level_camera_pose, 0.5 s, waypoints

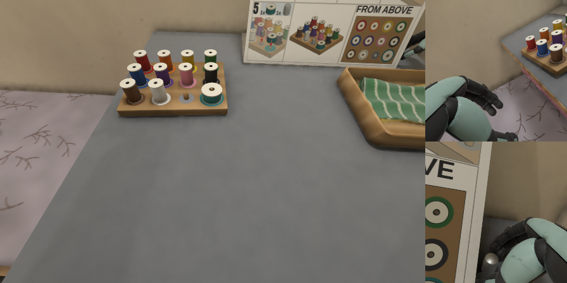R 536 251 474, -40 85 36, 56 -9 83, 33, tips 13 17 104, 18 62 105, 4 62 105. L -366 153 149, 32 95 1, 4 -1 -100, 36, tips 13 -15 104, 18 -64 105, 3 -64 105. Base. Head 0 28. Camera 270, 0 83 55, 100 0 0
R634563369460585536556491583033t500500500i500500500m500500500 L408538287532595501504499400036t500500500i500500500m500500500 B500500500 E500500

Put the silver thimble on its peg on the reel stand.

R634563369461585536556491582022t500505500i500493500m500495500 L408538287533594501502500400037t500499500m500499500 E500502
